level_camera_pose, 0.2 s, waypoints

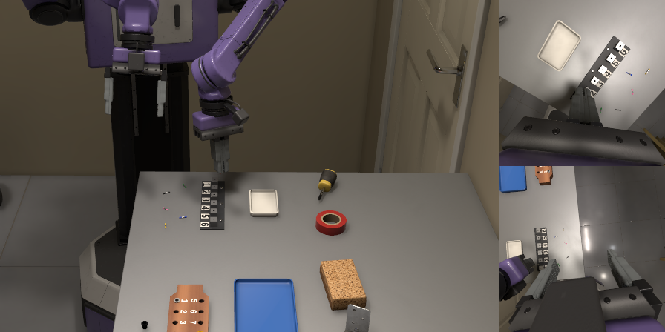R -219 804 1503, -3 88 -47, -99 -9 -9, 94. L -42 935 1504, 8 98 -16, -90 0 -43, 2. Camera 1005, 1 53 85, 100 -2 0
R445701626497588453401491491094 L490734626508598484410500457002

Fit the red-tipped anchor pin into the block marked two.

R446705627496585448401491493094 L489734625504600494417500444004
